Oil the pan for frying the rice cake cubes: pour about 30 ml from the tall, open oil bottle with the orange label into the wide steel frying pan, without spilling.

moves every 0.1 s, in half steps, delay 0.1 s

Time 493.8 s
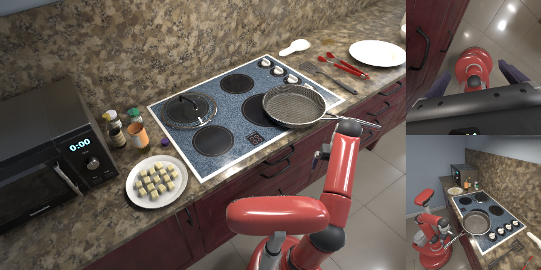C548 R610727390500600500597500475110e578705318

hold
R503494499
R503482499e500484500
R500468500e500466500
R500454500e500456500
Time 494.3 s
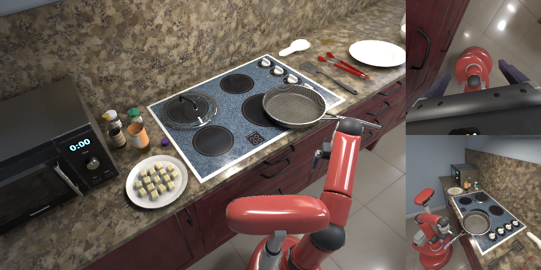C548 R611724390500600500597500475110e578704318

R501446498e501456504
R503450499e501458503
R501458498e500458500
R501460498e500458500
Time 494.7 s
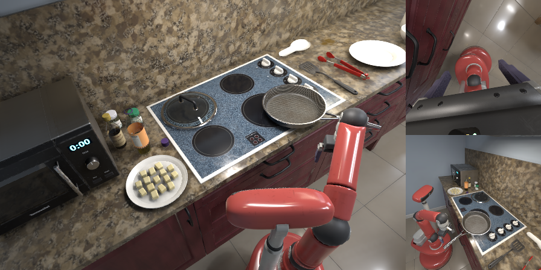C548 R611714390500600500597500475110e578694319

R501458498e500458500
R502460501e500458500
R502466501e499458497
R503478499e498464493
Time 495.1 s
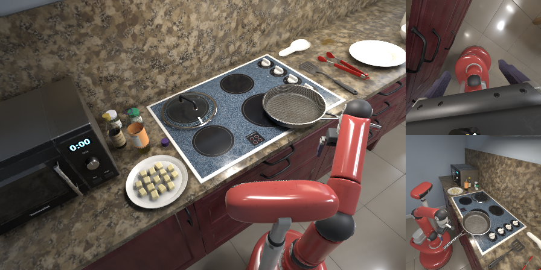C548 R610705390500600500597500475110e578685319

R501490498
hold
hold
hold
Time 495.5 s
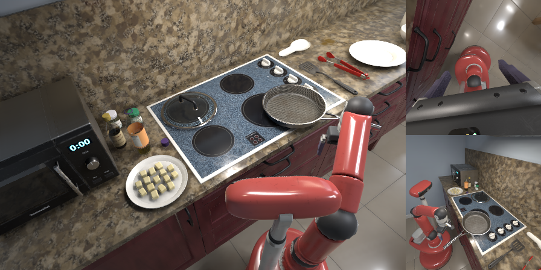C548 R610703390500600500597500475110e578681318

hold
R501486503502500501500
R499472508504498499500
R492450523509496499500
R481434538514494496500
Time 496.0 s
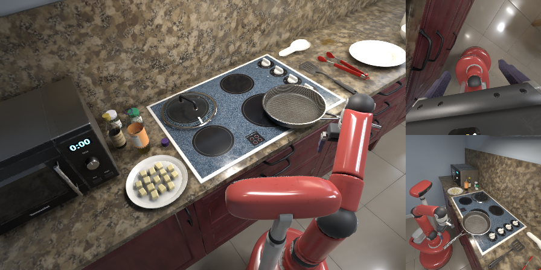C548 R610699391500600502597500476110e579681319

R468428552518490496500
R454430562520486496500
R443440569522484497500
R433450568524482498500
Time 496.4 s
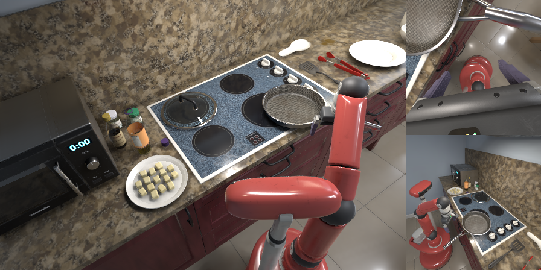C548 R602684403503599516599500484110e581680328

R423456565526480498500
R416462560525480500500
R411470557525480500500
R407474551525480500500
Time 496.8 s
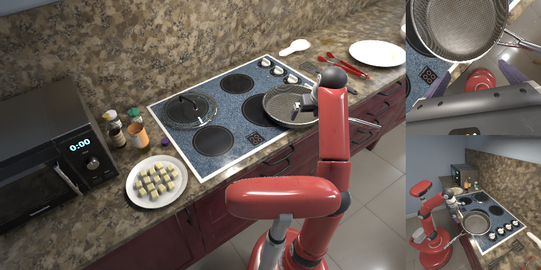C548 R585675418501594533600500498110e581681335

R403478543525480502500
R401480536524480504500
R397482529524480504500
R395484524522482503500
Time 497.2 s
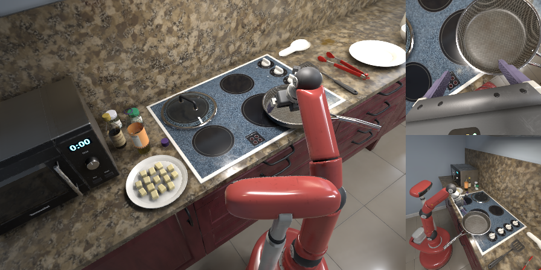C548 R563671427494587549599500513110e579681337

R393486517521482505500
R393488510521480507495
R392488502523480508500
R391490497523482508495
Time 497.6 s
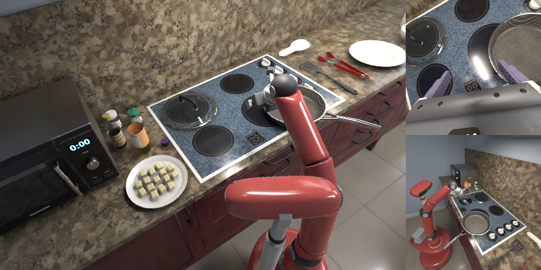C548 R540669431483578560596500527105e576681336

R391492491521482507500
R393494485518482508497
R393492479520482509500
R394492475520482509497
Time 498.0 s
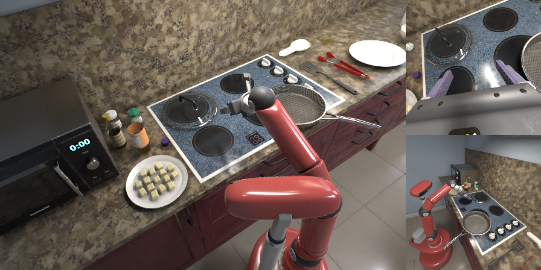C548 R516667429471567568592500539100e575681334

R396494469518482510500
R398496464518482510497
R400496458518482510500
R401496454517482512497
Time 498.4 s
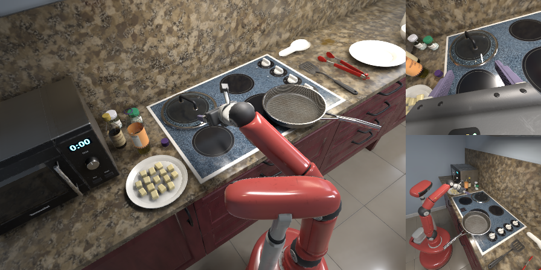C548 R493666422457555572586500551094e574681332

R402496452517484512500
R403496448517484512500
R407498445515484513500
R408500446515486513497
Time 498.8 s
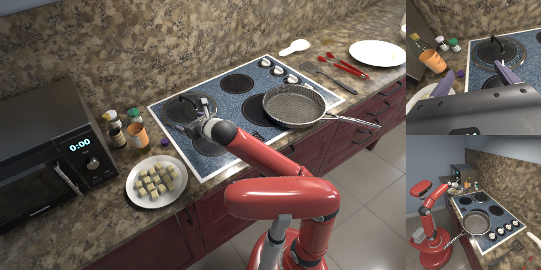C548 R471666412444542572579500561091e572681331

R407500445515486513500
R407502445515486513500
R412500454515488513500
R421500465513490513500
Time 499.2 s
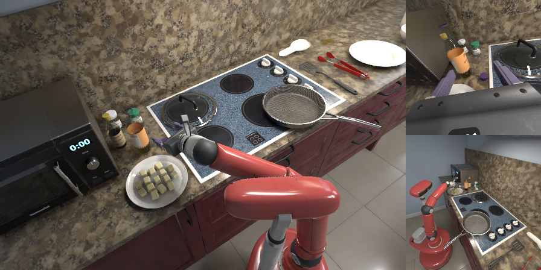C548 R451667400434528570573500569088e568681335

R441502480508494509500
R465500492504498506500
R485498499503498503500
hold
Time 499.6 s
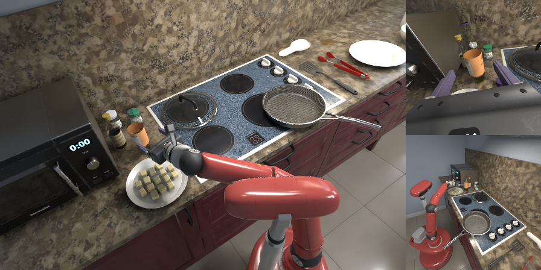C548 R439667397430521569570500571088e562683341

hold
R503500499
hold
R500504500
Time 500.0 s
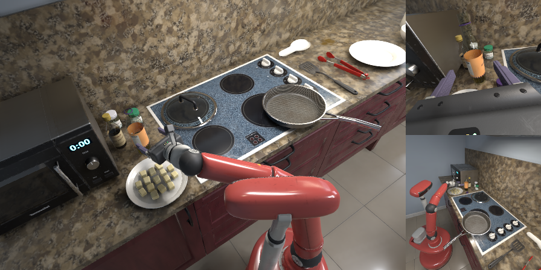C548 R439667397430520568570500572088e562683341

R496510505
R484514516
R471516528
R459516539
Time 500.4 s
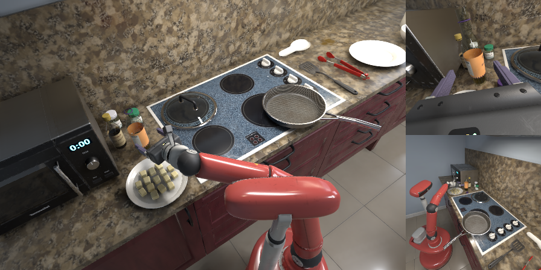C548 R436669399430521568570500572088e560684342

R454514548
R452514549
R452514549
R458512543
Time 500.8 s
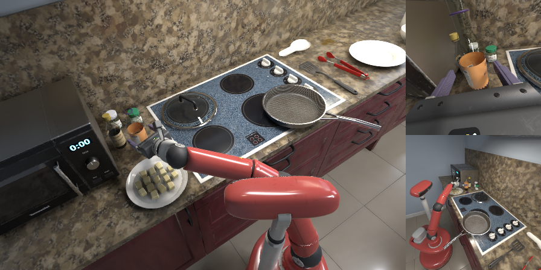C548 R426673409430521568570500572088e550689351

R467508535
R478504522
R487502513
hold
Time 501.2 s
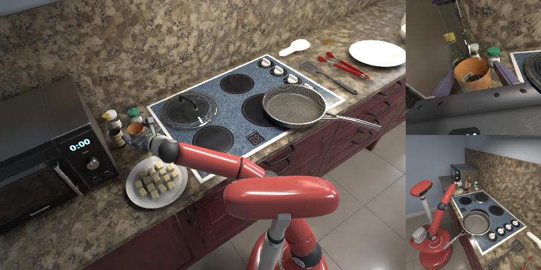C548 R419675416430521568570500572088e540695357

R500498500
hold
hold
hold
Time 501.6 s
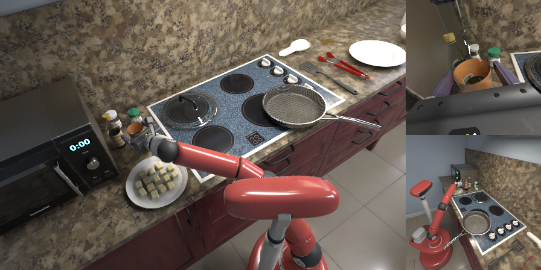C548 R418675416430521568570500572088e539695358

hold
R505496497
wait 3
R503498499500500500460
R503498499500500500460
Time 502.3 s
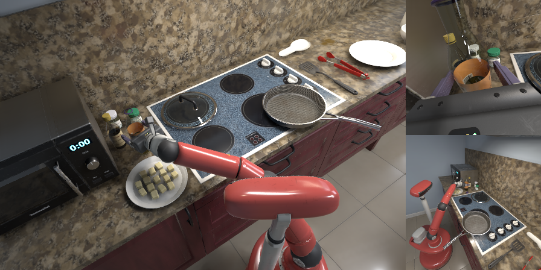C548 R419675416430521568570500572088e539695358

R503498499500500500460
R503498499500500500460
R501498498500500500460
R501498498500500500490
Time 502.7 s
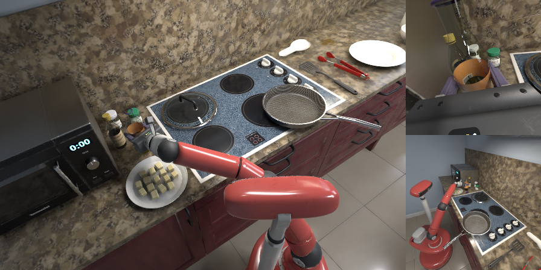C548 R419675416430521568570500572061e539695358

R503496499500500500490
R503490497502500501490
R506476496
R516454495
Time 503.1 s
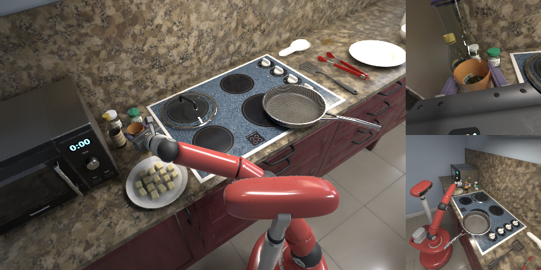C548 R418675416430521568570500572061e539695358

R532438494499500502500
R555428493499502502500
R576430494
R590440497502504501500
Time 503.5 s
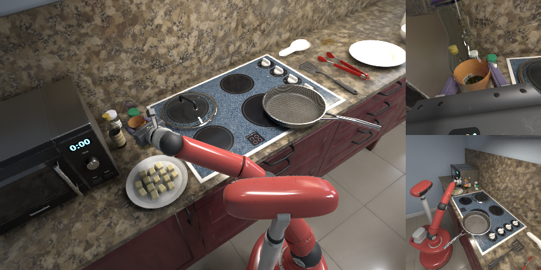C548 R424664415430521569570500571061e540694356

R598452503500506500500
R601464507499506502500
R605472508499508502500
R606478510497508503500
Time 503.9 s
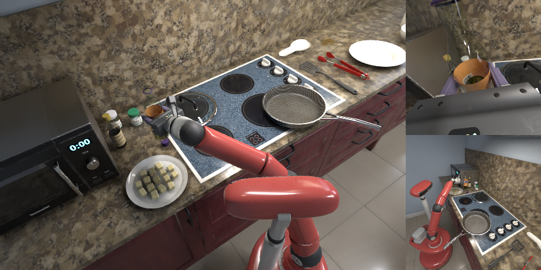C548 R445653416432520571573501569061e556687351

R606482510494508504500
R607488513492510506500
R607492513491510508500
R607496513490510509500
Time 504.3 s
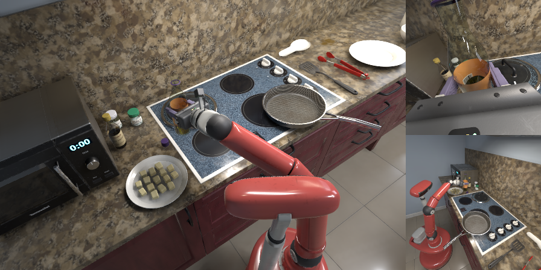C548 R467650419436521574577506564061e571681337

R607498513488510511500
R607502513487512513500
R607506513487512515500
R607508513483512518500
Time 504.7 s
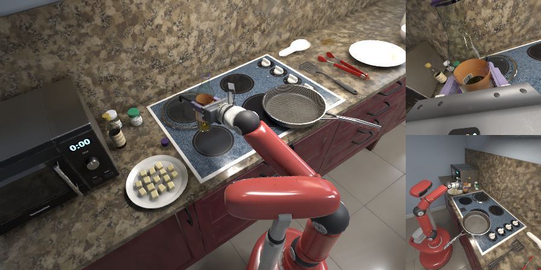C548 R490650422441522577580517557061e576681320

R607512515482512521500
R604516518482514523500
R601520519481514525500
R595522519478514526500
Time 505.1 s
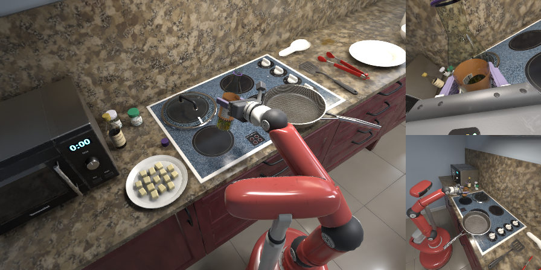C548 R513653425444523580581536546061e581682310

R586524521480514529500
R573526522480512529500
R566526524482512530500
R556526527482510530500
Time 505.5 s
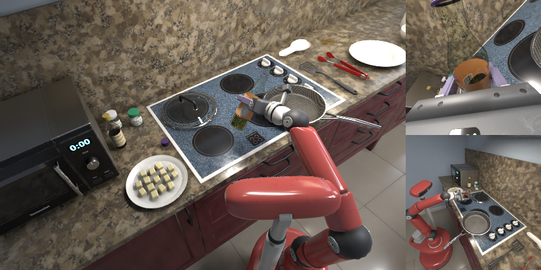C548 R531659430447524582575559531061e584683306

R550524527481508532500
R542522527481508532500
R535522527483508532500
R528520524482506534500
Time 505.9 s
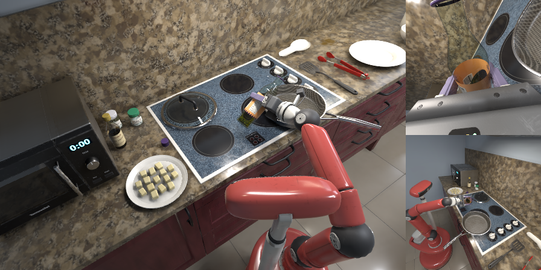C548 R542665436447523582561578517061e585683307

R522516522483504532500
R516510516485502533500
R511506510485502533500
R507500504486502529500
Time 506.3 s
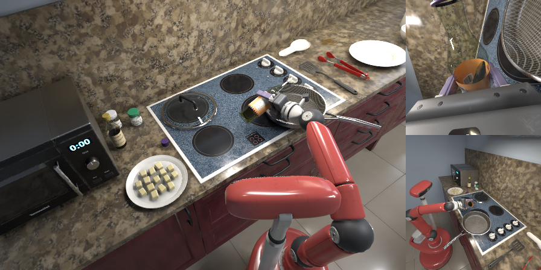C548 R547669441445520581540592505061e586682310

R503496499488500523500
R501496496492500516500
R501496496496500511500
hold
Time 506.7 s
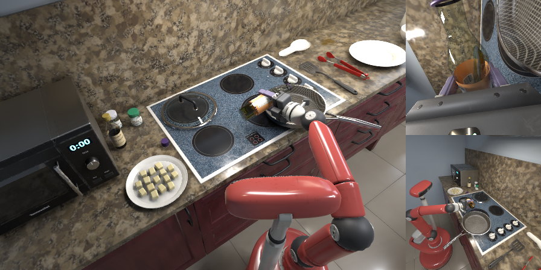C548 R547669442442517580523597496061e586682311

hold
hold
hold
hold
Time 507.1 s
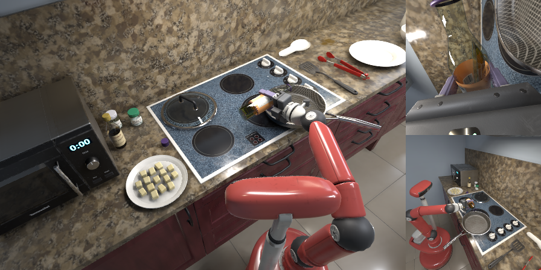C548 R547669442442516580521598496061e587682311

hold
hold
hold
hold
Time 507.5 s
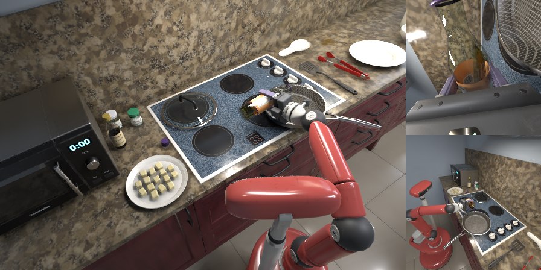C548 R547669442442516580521598496061e587682311

hold
hold
hold
R503498499499500502500
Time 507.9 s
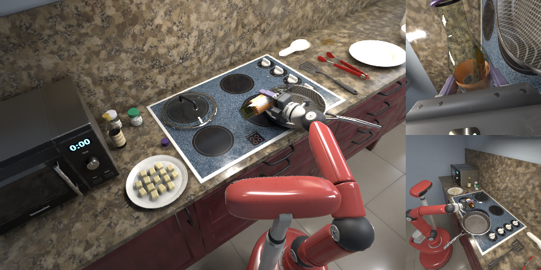C548 R547669442442516580521598496061e587682311

R503498499499500504500
R501496498496500507500
R501496498495500509500
R501496498497500509500
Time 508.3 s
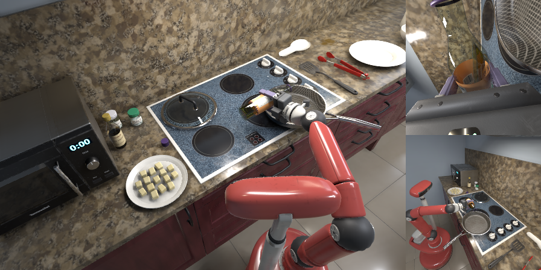C548 R547669442441516579519598494061e587682311

R501496496497500509500
R501496496495500509500
R501496496494500511500
R501496498496500511500
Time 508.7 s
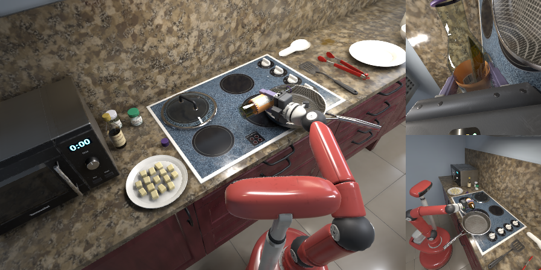C548 R547669442440515579513599491061e587682311

R501496498497500508500
R503496499498500506500
hold
R501496496499500502500
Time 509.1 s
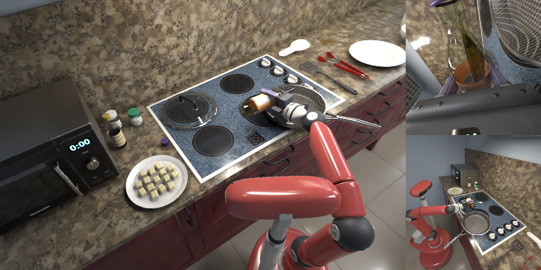C548 R547669442440513579507599489061e587682311

R501496496499500502500
hold
hold
hold
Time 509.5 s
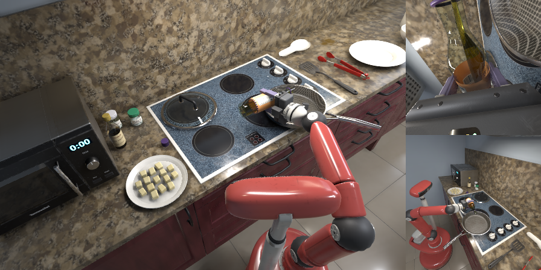C548 R547669442439513579506599488061e587682311

hold
hold
hold
hold
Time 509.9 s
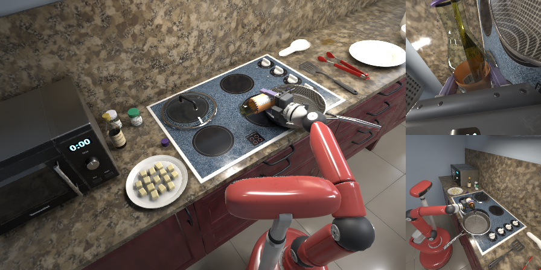C548 R547669442439513578506599488061e587682311

hold
hold
hold
hold
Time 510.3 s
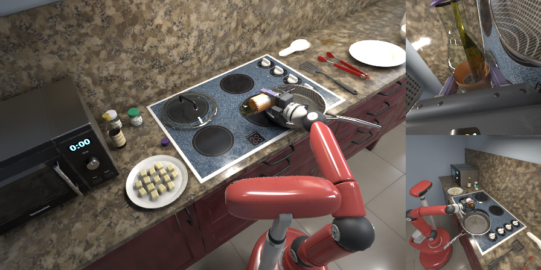C548 R547669442439513578506599488061e587682311

hold
hold
hold
hold
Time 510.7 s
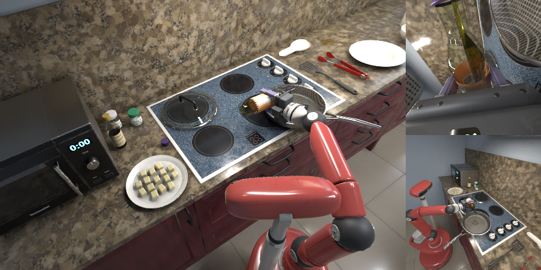C548 R547669442439513578506599488061e587682311

hold
hold
hold
hold
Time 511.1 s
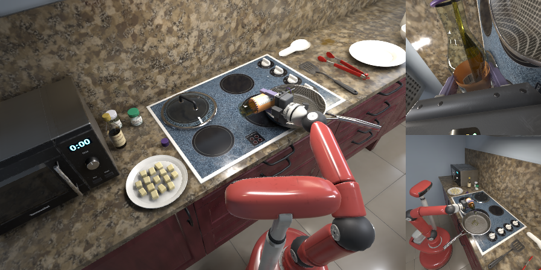C548 R547669442439513578506599488061e587682311

hold
hold
hold
hold
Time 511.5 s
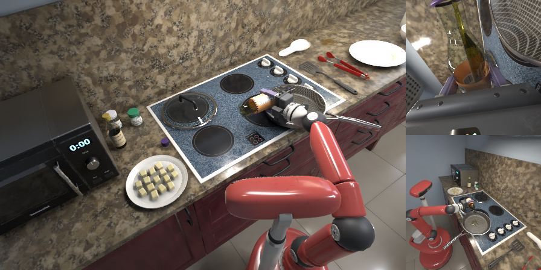C548 R547669442439513578506599488061e587682311

hold
hold
hold
hold
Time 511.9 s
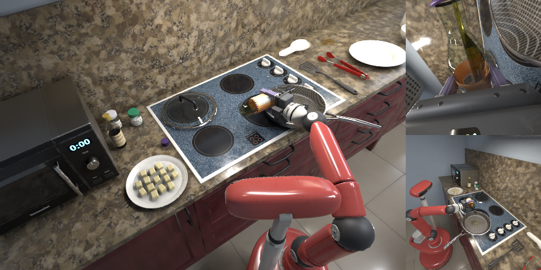C548 R547669442439513578506599488061e587682311

hold
hold
hold
hold
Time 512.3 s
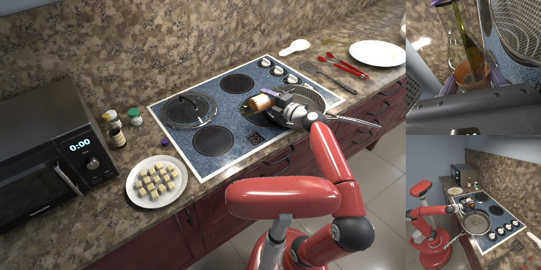C548 R547669442439513578506599488061e587682311

hold
hold
hold
hold
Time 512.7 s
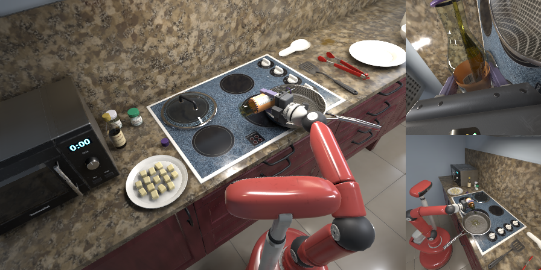C548 R547669442439513578506599488061e587682311

hold
hold
hold
hold
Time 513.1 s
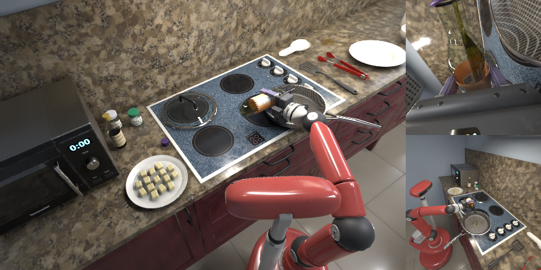C548 R547669442439513578506599488061e587682311

hold
hold
hold
hold
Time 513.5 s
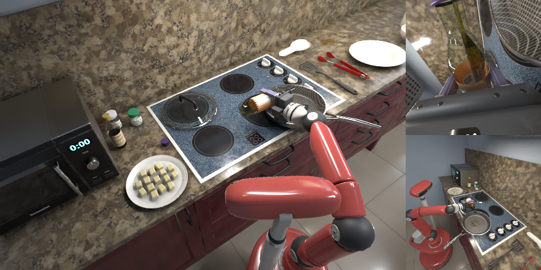C548 R547669442439513578506599488061e587682311

hold
R501498498499500502500
hold
hold
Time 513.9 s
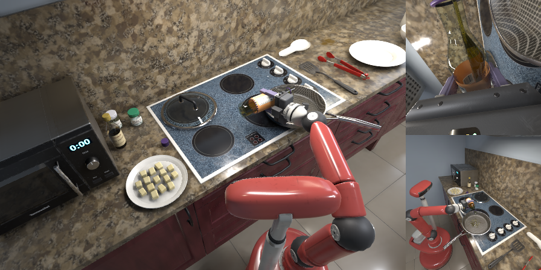C548 R547669442439513578506599488061e587682311

hold
hold
hold
hold
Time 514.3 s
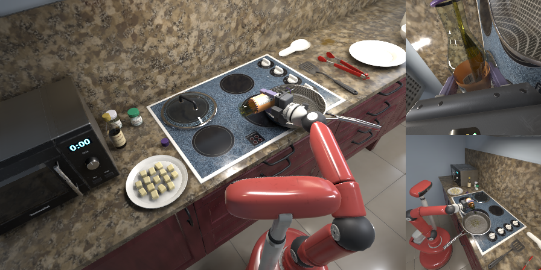C548 R547669442439513578505599488061e587682311

hold
hold
hold
hold
